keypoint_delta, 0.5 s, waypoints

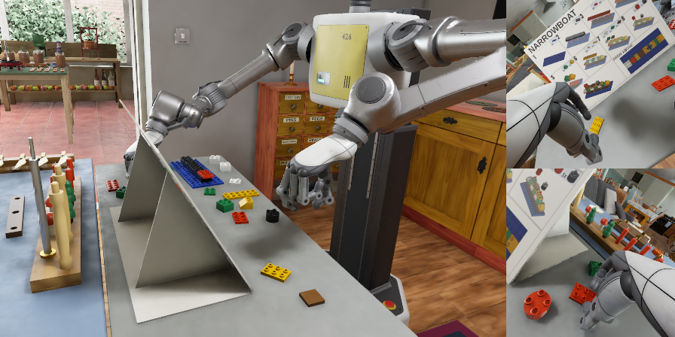R -273 402 961, 11 99 -10, -68 0 -74, 14, tips 16 29 123, 17 72 124, 7 47 80, -11 44 71. L 112 300 640, 0 100 0, 93 0 36, 16, tips 16 -28 122, 17 -73 124, 7 -47 80, -11 -44 71. Base. Camera 414, 2 33 94, 100 -5 0

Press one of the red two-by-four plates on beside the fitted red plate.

R500502501490501488509500509t502510498i502489497m500500498r500500498 L500500500496500498504500502t499500500i500500500m500500500r500500500 B500500500
